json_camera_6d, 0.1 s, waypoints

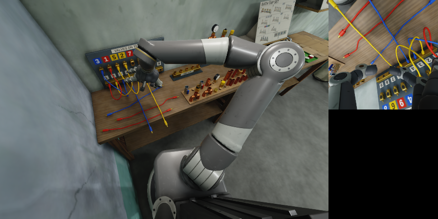R -99 -154 702, -13 20 97, -95 -31 -6, 27, tips 0 -27 158, 30 125 157, 0 24 160, -30 125 157. Base. Camera 691, 0 -56 -83
{"arm": {"position": [-0.099, -0.154, 0.702], "rotation": [-0.288, 0.930, -0.230, -0.949, -0.310, -0.064], "gripper": 0.027, "thumb": [0.000, -0.027, 0.158], "index": [0.030, 0.125, 0.157], "middle": [0.000, 0.024, 0.160], "ring": [-0.030, 0.125, 0.157]}, "base": [0.000, 0.000, 0.000]}

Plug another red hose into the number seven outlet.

{"arm": {"position": [-0.065, -0.124, 0.704], "rotation": [-0.477, 0.858, -0.189, -0.879, -0.466, 0.100], "gripper": 0.027, "thumb": [0.000, -0.027, 0.158], "index": [0.030, 0.125, 0.157], "middle": [0.000, 0.024, 0.160], "ring": [-0.030, 0.124, 0.157]}, "base": [0.000, 0.000, 0.000]}
